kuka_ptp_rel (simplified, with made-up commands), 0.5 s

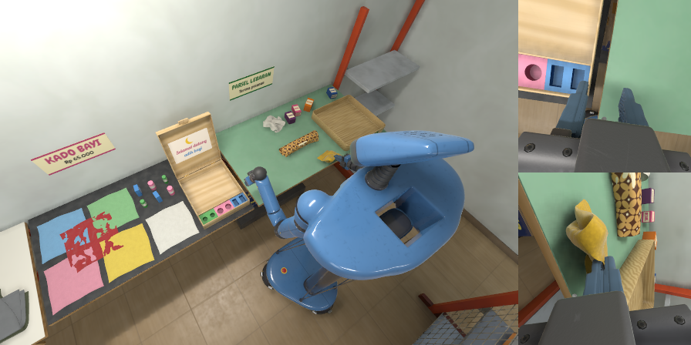R joints 56 -11 107 55 -63 -157, 436 -452 935, 88 0 -47, 47 0 88, 3. L joints -3 10 117 -1 -105 3, 537 194 1013, 38 0 -92, 0 -100 0, 40. Torso joints 745. Base. Camera -110 626 2323, 43 -33 -84, -54 -84 5

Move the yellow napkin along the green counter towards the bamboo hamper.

R: PTP_REL {A1 1.90, A2 0.16, A3 -1.50, A4 -1.94, A5 -1.96, A6 -1.01}
R: GRIP(4.6)
